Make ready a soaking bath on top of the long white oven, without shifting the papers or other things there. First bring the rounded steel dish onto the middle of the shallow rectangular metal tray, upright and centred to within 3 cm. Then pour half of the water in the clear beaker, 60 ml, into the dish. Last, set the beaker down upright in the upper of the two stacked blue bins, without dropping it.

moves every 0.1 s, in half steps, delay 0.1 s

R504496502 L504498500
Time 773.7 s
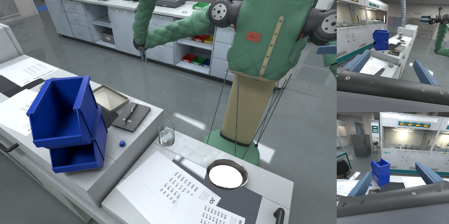C542 R455533454447507415418471549110e452628570 L598557362402511516517513598110e718657368

R506504494502500500500
R507518482504500500496
R510534467508500499500
R516550451510500497497
R523562437514500497500
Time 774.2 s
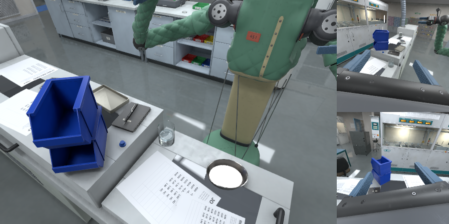C542 R456540447447512416418469547103e452626570 L598557362402511516517513598110e718657368

R529570430516500497496
R535574426516500497500
R539574427516498497496
R544572423518498495500
R546568425518500495497
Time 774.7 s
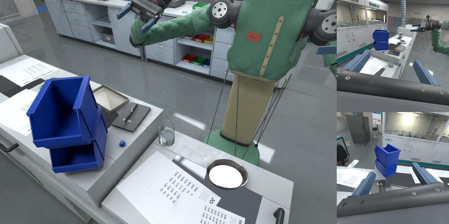C542 R465560427448527419416465542095e447621561 L598557362402511516517513598110e718657368

R552566426518498495500
R557564428518498495496
R561560428520498495500
R565558431520500497496
R567558431520500495500
